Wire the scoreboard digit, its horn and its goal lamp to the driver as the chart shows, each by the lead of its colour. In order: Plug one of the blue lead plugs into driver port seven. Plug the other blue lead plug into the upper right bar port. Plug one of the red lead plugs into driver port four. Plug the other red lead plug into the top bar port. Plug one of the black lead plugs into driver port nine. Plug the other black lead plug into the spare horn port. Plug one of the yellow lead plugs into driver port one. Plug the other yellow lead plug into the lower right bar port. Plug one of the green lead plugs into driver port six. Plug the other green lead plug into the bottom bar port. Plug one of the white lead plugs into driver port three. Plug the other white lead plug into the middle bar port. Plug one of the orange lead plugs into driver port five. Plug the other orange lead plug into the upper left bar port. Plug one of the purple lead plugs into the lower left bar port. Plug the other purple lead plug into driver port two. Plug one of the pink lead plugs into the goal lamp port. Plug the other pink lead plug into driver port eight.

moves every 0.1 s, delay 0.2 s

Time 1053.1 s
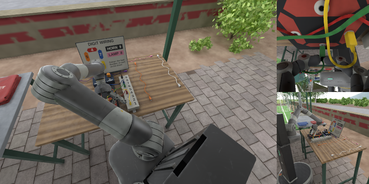C553 R449675340521572434597495526006t500483659i530625657m500513661r470624657e436571304 E459553

R500504500t500524483i500493506m500463470r500493506
R501506500i500492506r500492506
R501507500t500525482i500492506r500492506
R501507499i500492506m500463470r500492506
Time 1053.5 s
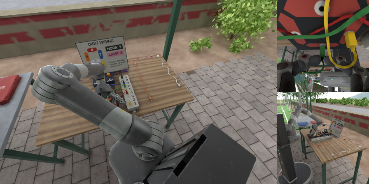C553 R448676341521572434597496525006t500483659i530618662m500512660r470618662e435571304 E459553

R501508499i500492505r500492505
R501508499i500492505r500492505
Ri500492505r500492505
Ri500492505r500492505
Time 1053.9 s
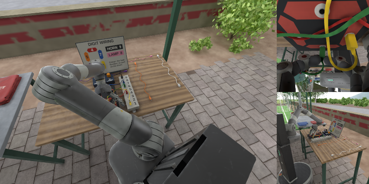C553 R448677341521572434597496525006t500483659i530608669m500512660r470608669e435572305 E459553

hold
Ri500496502m500463471
R500503500t500518487i500505497m500472480r500505497
R500500500t500504495i500517489m500493494r500517489
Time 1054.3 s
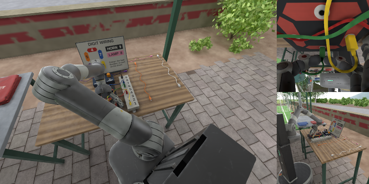C553 R448677341520572434597496525006t500483659i530600675m500512660r470600674e435572305 E459553

Rt500493499i500519488m500508500r500518488
R500498501t500492499i500516489m500512500r500515490
R498487507t500491500i500512490m500513501r500512490
R497474514500499500500t500495501m500507501
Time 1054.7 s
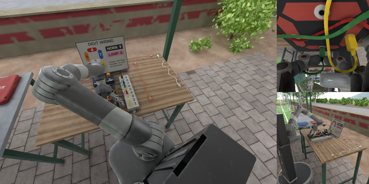C553 R448676341521572434597495526010t500481657i530616665m500514659r470615665e435571304 E459553

R500462520500494500500t500498500m500501500
R504455525500488500500i500504496m500499500r500505496
R514453529501484499500
R526456531501482499500i500505496r500503497
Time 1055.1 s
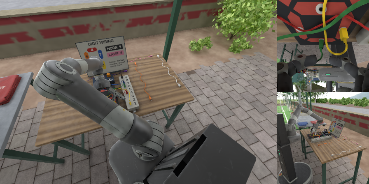C553 R448663348525573436595495532025t500475658i530621660m500524660r470621660e442564307 E459553

R538464530500481500500e518485505
R549474528500481499500i500503497
R556486523501481499500
R560494519501481499500
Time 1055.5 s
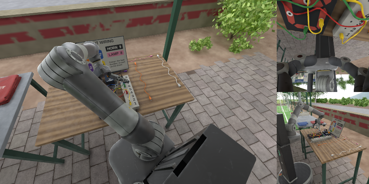C553 R462645361541574447583494556025t500474658i530625657m500523660r470625657e451556309 E459553

R562500516501481499500
R562504515501480500500
R563506514502480500500
R563506514502481500500
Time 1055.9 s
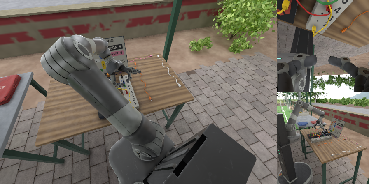C553 R489643370555574461563493577025t500474658i530625657m500523660r470625657e459549307 E459553

R562506515502481500500
R562505516502481500500
R562504518502482500500
R561503521502485500500
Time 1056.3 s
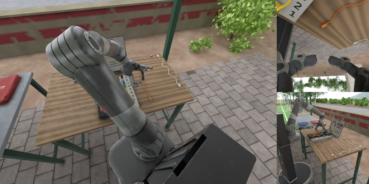C553 R517646377563575480539492592025t500475658i530625656m500523660r470625657e468542306 E459553

R559501525501491500500
R558500528
R555498533501503499500
R551496536502509498500
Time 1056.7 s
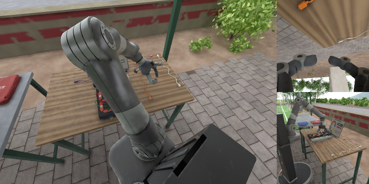C553 R543646387565576491523491597025t500475658i530625656m500523660r470625657e476542315 E459553

R545495538501514498500
R540494538501517499500
R537498535501518499500
R534506530500517498500
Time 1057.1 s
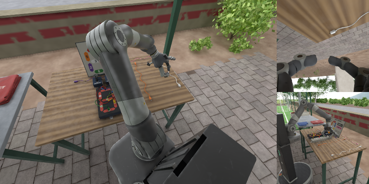C553 R565644403564574481539490592025t500475658i530625656m500523660r470625657e482555338 E459553

R532511526500517498500
R531518521500518499500
R532533513500521499500
R531546505499523499500
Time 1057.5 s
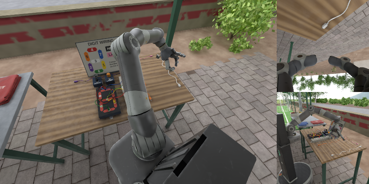C553 R580647415557573463563489577025t500475658i530625656m500523660r470625657e497576359 E460553

R526552496499523499500
R520551489500523499500
R514544487500520499500
R511538488499516499500
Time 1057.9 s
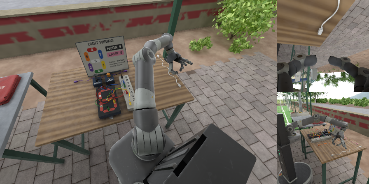C553 R592667415542571444586489550025t500475658i530625656m500523660r470625657e518602370 E459553

R507530490500511500500
R505522492500506500500
R502510495
R500503499
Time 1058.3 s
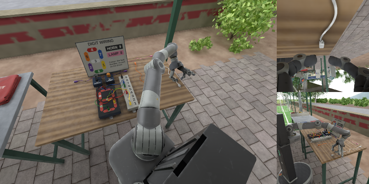C553 R596683410529570435595489530025t500475658i530625656m500523660r470625657e529615371 E459553

hold
hold
R502504498
R503509495
